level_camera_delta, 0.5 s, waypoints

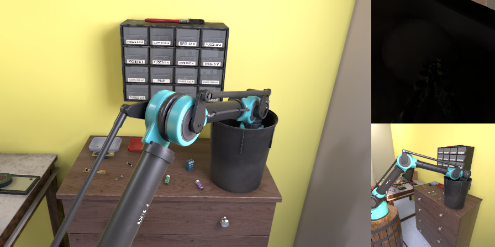R 255 620 978, -4 99 -14, 94 -1 -34, 5. Camera 680, 2 42 91, 100 -4 0

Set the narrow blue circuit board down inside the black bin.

R502518501499500501515
